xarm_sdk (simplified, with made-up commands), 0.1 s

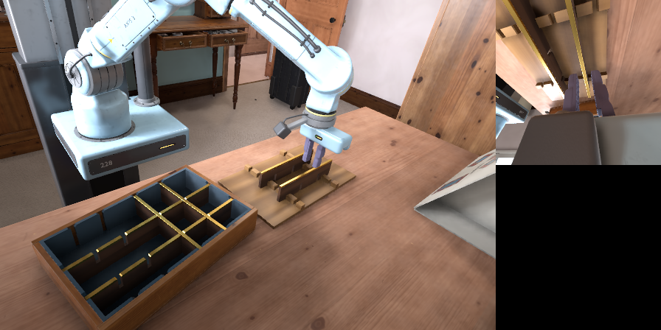R 592 279 91, -1 0 -100, 100 3 -1, 18. Camera 938 -234 460, -60 57 -56, 64 77 9
arm.set_servo_cartesian([592.5, 278.8, 91.2, -179.6, 0.2, 91.8])
arm.set_gripper_position(213)

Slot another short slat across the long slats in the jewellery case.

arm.set_servo_cartesian([592.2, 279.8, 86.5, -179.7, 0.1, 91.6])
